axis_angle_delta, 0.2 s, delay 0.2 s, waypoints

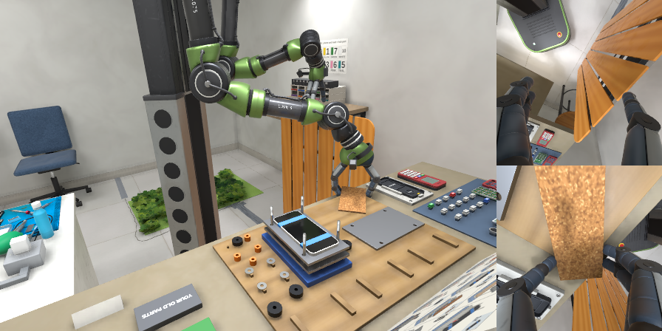R 485 -160 18, 0 0 -100, -99 13 0, 66, tips 0 -42 145, 12 42 146, -12 41 146. L 372 261 210, 1 0 -100, 38 92 0, 126, tips 0 75 145, 12 -74 147, -12 -74 147. Base. Camera 377 -976 429, -23 90 -37, 97 22 -7

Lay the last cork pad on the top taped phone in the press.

right position: -0.2 -0.5 4.1; rotation: 0.00 0.01 -1.00 12.1; gripper: 5.1; thumb: 0.0 0.6 0.0; index: 0.0 -0.3 0.0; middle: 0.0 -0.4 0.0
left position: 0.0 0.0 0.0
base: 0.0 0.0 0.1
